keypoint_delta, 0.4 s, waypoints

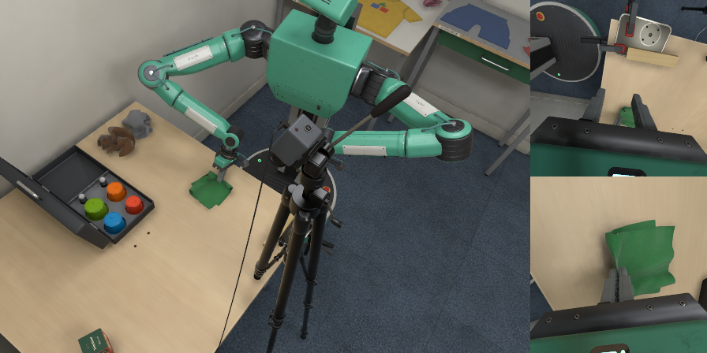R -38 1385 967, -20 94 -29, -53 -35 -77, 3. L 256 1172 851, -17 98 6, -54 -4 -84, 43. Base. Camera 1418, 9 81 58, 99 -11 0

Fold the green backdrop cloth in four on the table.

R504506506501501502496498496 L500500500 B499500500
